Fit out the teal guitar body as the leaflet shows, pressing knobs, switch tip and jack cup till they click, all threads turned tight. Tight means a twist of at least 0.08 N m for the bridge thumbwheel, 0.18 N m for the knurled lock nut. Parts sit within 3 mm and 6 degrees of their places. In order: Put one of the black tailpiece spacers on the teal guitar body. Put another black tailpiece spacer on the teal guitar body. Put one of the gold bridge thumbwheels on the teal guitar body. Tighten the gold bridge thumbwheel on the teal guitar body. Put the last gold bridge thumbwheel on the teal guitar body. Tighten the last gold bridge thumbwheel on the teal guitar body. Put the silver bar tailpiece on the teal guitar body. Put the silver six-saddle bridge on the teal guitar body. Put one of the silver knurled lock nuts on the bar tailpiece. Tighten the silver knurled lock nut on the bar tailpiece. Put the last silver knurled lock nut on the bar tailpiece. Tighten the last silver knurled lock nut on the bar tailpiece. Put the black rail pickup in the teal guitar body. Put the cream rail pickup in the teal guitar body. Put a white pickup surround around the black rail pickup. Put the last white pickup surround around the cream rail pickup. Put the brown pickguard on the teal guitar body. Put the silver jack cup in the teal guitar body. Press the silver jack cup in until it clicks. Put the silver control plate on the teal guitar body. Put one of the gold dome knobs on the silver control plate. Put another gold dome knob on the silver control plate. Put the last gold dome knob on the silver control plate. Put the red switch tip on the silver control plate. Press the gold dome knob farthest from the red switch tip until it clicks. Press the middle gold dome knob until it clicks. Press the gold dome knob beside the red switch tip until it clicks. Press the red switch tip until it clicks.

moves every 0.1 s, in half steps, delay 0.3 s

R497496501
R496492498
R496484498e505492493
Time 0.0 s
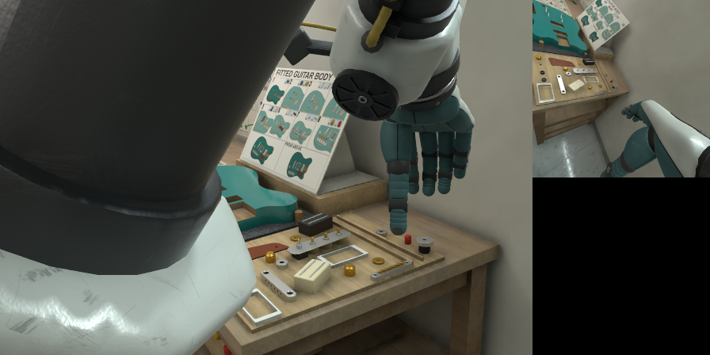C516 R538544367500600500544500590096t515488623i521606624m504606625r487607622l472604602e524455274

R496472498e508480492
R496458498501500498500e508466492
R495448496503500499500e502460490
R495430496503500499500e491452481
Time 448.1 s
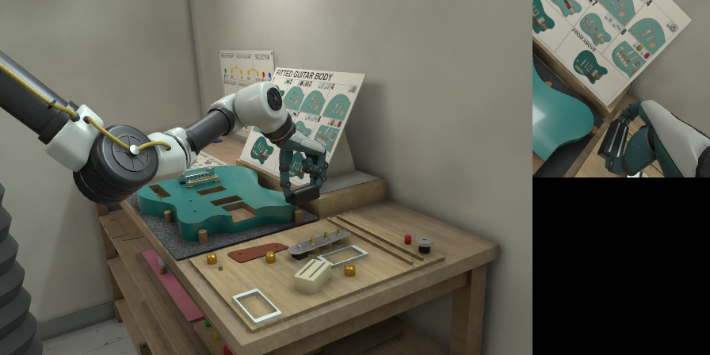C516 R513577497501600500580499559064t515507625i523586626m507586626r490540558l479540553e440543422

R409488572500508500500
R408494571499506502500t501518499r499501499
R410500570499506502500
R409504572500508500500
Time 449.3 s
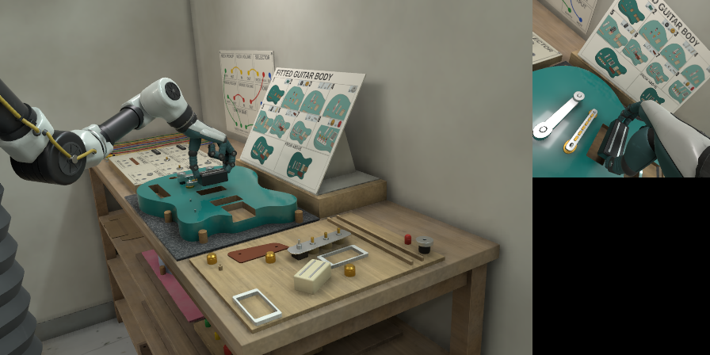C516 R463581536501600500588500547064t515507625i523586626m507586626r490542556l478541551e402545455

hold
hold
hold
hold
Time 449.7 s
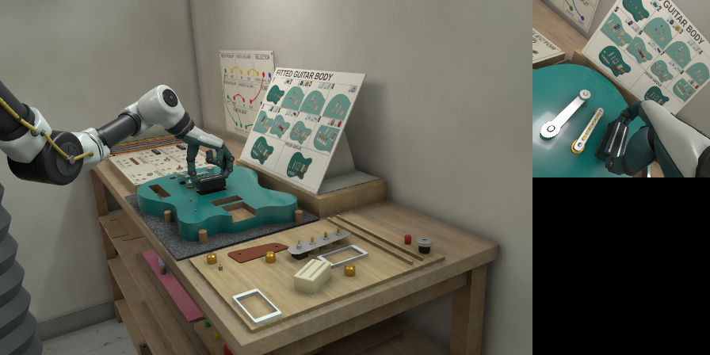C516 R462583537501600500588499547064t515507625i523586626m507586626r490542556l478541551e402545456

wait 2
R498496499498500499500
R498498499
R498500499499500497500
R498504499
R496506498
R496506498
R498504499
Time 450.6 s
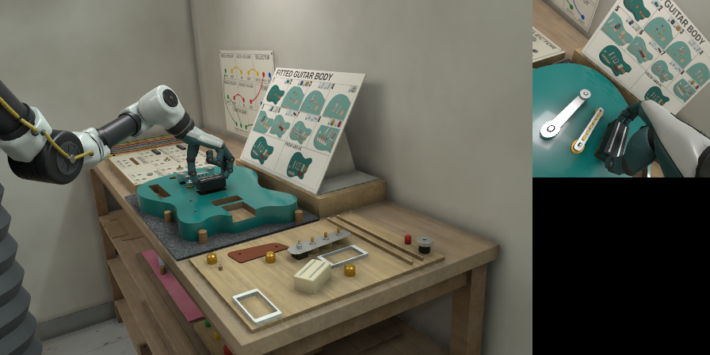C516 R462584537501600499588499547064t515507625i523586626m507586626r490542556l478541551e402545456

R498504499
R498504499
R496506498
R497506497
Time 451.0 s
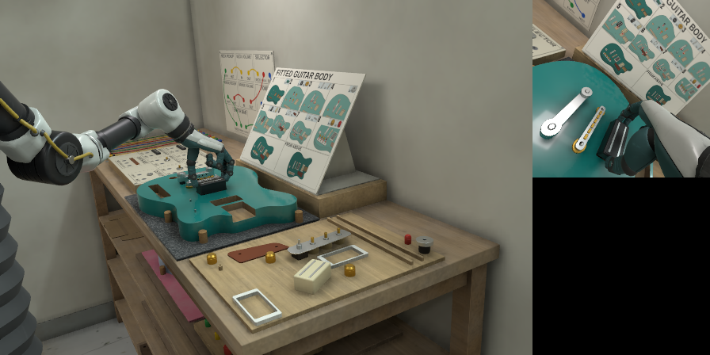C516 R462586537502600499588499547064t515507625i523586626m507586626r490542556l478541551e401545456

R499506497
R498506499
R497504501
R496502500
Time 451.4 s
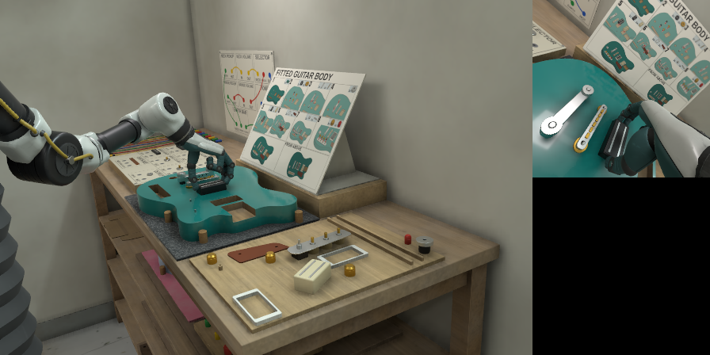C516 R462588537502600499588499547064t515507625i523586626m507586626r490542556l478541551e402545455

R496500498
hold
hold
Rt501513500i500493500m499493499r500501500
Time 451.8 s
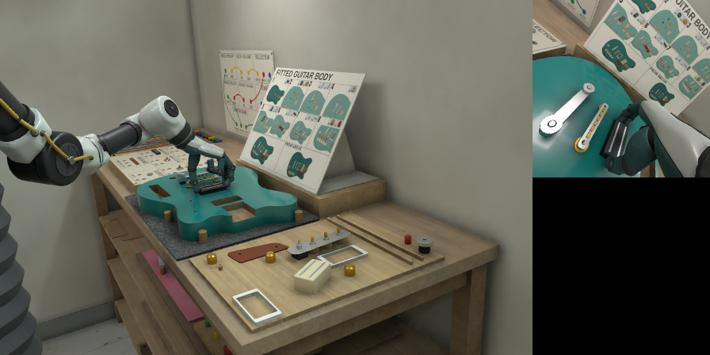C516 R462589537502600499588499547064t515507625i523586626m507586626r490542556l478541551e402545455

Rt500504500i500498500m500498500
Rt500499500i500501500m500501500r500499500
Rt500497500i500503500m500503500r500499500
Rt500496500i500504500m500504500
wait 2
Rt500498500m500501500
R498494499m500501500
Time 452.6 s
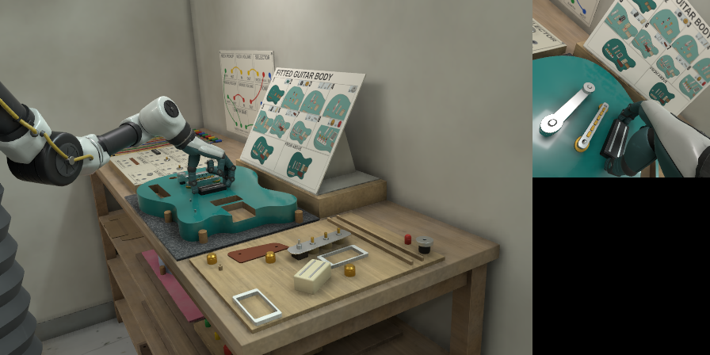C516 R462590537502600499588499547073t515502625i524590626m506590626r490542556l478541551e402545455

R498482499t500498500
R498470499t500499500m500502500r500500502l500499501
R497474501500500500500t500501500i500501500m500501500r500499504
Rl501498505
Rr500499506l501499504
hold
